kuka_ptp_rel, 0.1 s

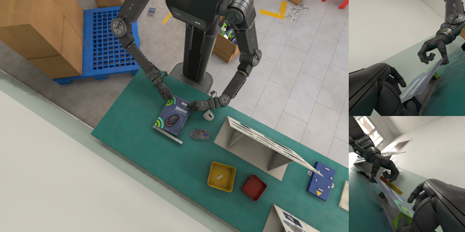R joints 51 28 -105 88 -100 -25 155, 445 81 824, 31 64 -71, 31 63 71, 18, tips 14 18 91, 14 61 92, 5 37 62, -8 34 56, -18 32 50. L joints -13 32 -4 94 122 -44 -99, 437 208 826, 46 -54 -71, -46 54 -71, 18, tips 14 -18 90, 14 -61 92, 5 -36 62, -8 -34 55, -18 -34 49. Torso joints 768. Base. Camera 783 312 1776, -26 -16 -95, -51 86 -1

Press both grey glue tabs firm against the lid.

R: PTP_REL {A1 0.57, A2 -0.12, A3 -0.64, A4 -0.22, A5 -0.83, A6 -0.14, A7 1.28}
R: GRIP(11.1)
L: PTP_REL {A1 -0.28, A2 -0.14, A3 0.07, A4 0.40, A5 -0.15, A6 0.64, A7 0.19}
L: GRIP(10.7)
